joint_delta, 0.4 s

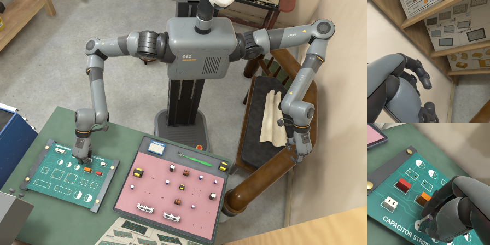R joints -36 59 15 119 37 -52 38, 409 -527 54, 1 1 -100, 93 -37 0, 1, tips 17 39 123, 25 59 124, 6 54 124, -14 43 57. L joints -7 111 -11 130 53 -45 76, 511 378 183, 1 0 -100, -97 -26 -1, 11, tips 17 -28 107, 26 -65 109, 6 -44 75, -13 -40 66. Torso joints 656. Base. Camera 863 -225 1164, -48 13 -87, 11 99 8

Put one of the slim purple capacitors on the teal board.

R486461497502455540506499t501509497i499492498m500498499r500500500 L505484501499499487490501t500500500i500500500m500500500r500500500 B500500500
